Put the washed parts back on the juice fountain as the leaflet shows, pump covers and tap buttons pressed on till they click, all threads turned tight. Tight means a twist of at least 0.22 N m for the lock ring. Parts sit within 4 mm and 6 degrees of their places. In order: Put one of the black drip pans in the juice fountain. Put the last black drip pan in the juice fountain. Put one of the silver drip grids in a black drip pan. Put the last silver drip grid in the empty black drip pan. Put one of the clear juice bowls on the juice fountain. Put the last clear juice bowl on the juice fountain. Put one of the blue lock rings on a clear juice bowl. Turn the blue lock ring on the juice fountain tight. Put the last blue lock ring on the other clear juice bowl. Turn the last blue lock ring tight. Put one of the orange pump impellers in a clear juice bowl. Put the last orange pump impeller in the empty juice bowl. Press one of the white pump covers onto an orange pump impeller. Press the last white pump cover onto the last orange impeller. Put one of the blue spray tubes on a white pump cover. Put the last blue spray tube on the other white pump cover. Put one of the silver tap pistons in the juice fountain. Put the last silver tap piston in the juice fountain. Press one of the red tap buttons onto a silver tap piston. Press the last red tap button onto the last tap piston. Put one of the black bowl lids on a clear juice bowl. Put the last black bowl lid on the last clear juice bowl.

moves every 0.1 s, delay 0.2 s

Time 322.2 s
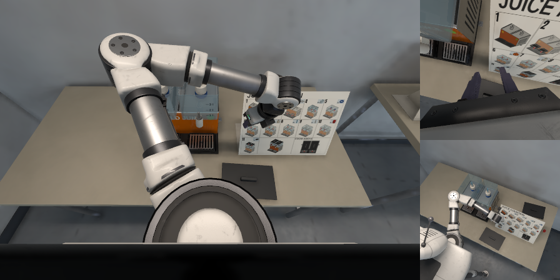C558 R538627348486594531592500540042e457551328 E500558

B491464500
B491462500
B491460500
B490458500
B489457500
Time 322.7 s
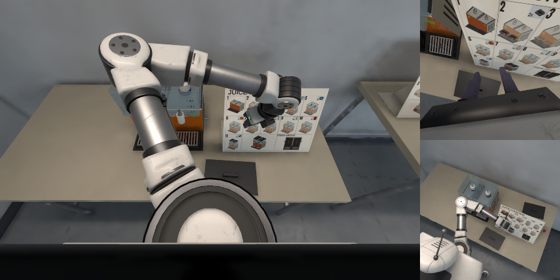C558 R538627348486594532592500540042e456551328 E500558

B489457500
B490457500
B490457499
B490459499
B491461500
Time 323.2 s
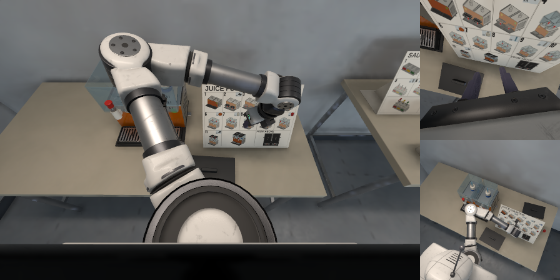C558 R538627348486594531592500540042e456551328 E500558

B491462500
B491465500
B492468500
B493471500
B494474500
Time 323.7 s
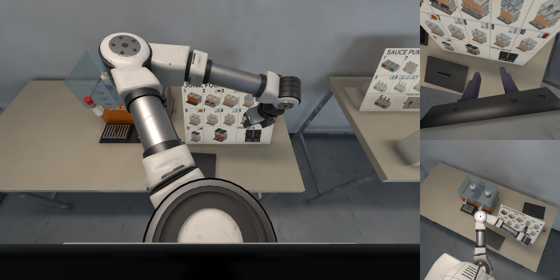C558 R538627348486594531592500540042e456551328 E500558

B495478500
B496483500
B497487500
B498492500
B499496500
